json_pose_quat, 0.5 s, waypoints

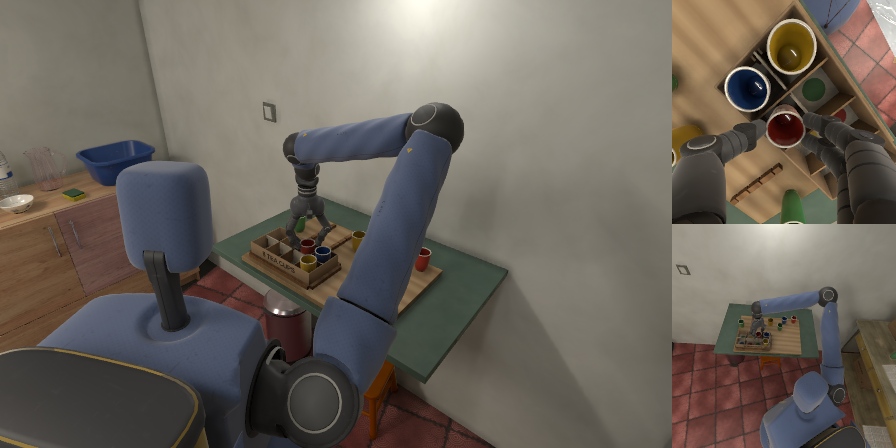R 734 -11 103, 0 0 -100, -31 95 0, 45, tips 0 -34 176, 15 33 178, -15 34 178. Camera -330 -344 803, 85 19 -49, 23 -97 2
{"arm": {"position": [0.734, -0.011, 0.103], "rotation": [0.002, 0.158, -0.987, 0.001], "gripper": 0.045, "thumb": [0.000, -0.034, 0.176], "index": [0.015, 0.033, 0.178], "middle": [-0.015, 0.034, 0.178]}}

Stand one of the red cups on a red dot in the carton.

{"arm": {"position": [0.734, -0.011, 0.102], "rotation": [0.001, 0.158, -0.987, 0.001], "gripper": 0.052, "thumb": [0.000, -0.038, 0.177], "index": [0.015, 0.037, 0.178], "middle": [-0.015, 0.039, 0.178]}}
